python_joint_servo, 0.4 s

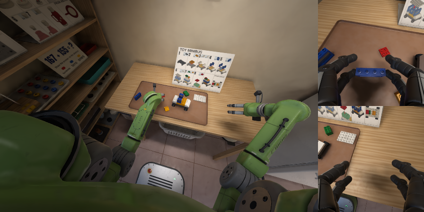R joints 28 -28 96 48 58 -108 87, 554 -343 172, 55 14 -82, 25 -97 0, 88, tips 18 -52 147, 18 51 147, -18 51 147, -18 -51 147. L joints -9 -33 70 70 7 -78 133, 591 177 79, 68 13 -72, 19 -98 0, 57, tips 18 37 147, 18 -36 147, -18 -38 147, -18 38 147. Torso joints 668. Base. Head 15 56. Camera 101 18 703, 54 15 -83, 26 -96 0
right.servo_j([0.495, -0.494, 1.682, 0.844, 1.004, -1.891, 1.520])
right.gripper.move(0.088)
right.move_thumb(0.018, -0.052, 0.147)
right.move_index(0.018, 0.051, 0.147)
right.move_middle(-0.018, 0.051, 0.147)
right.move_ring(-0.018, -0.051, 0.147)
left.servo_j([-0.158, -0.571, 1.230, 1.221, 0.122, -1.361, 2.321])
left.gripper.move(0.057)
left.move_thumb(0.018, 0.037, 0.147)
left.move_index(0.018, -0.036, 0.147)
left.move_middle(-0.018, -0.038, 0.147)
left.move_ring(-0.018, 0.038, 0.147)
torso.move(0.668)
base.move(0.000, 0.000, 0.000)
head.move(0.266, 0.970)

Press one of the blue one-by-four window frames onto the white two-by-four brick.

right.servo_j([0.490, -0.475, 1.671, 0.830, 0.997, -1.886, 1.521])
right.move_index(0.018, 0.052, 0.147)
right.move_ring(-0.018, -0.052, 0.147)
left.servo_j([-0.156, -0.555, 1.224, 1.204, 0.122, -1.359, 2.319])
left.gripper.move(0.058)
left.move_index(0.018, -0.037, 0.147)
left.move_middle(-0.018, -0.031, 0.146)
left.move_ring(-0.018, 0.032, 0.146)
base.move(0.021, 0.000, 0.000)
